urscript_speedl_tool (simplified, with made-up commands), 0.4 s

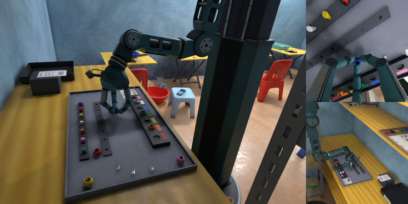R -116 358 622, 0 100 1, 68 0 74, 16, tips 0 -15 152, 14 8 152, -15 9 152. Base. Camera 394, 2 46 89, 100 -5 0

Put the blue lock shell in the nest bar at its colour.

speedl(in_tool([-0.035, 0.075, -0.031, 0.00, -0.01, -0.73]), a=5)
rq_move(253)
set_thumb([0.000, 0.000, 0.000])
set_index([0.000, 0.000, 0.000])
set_middle([0.000, 0.000, 0.000])
set_base([0.000, 0.000, 0.000])
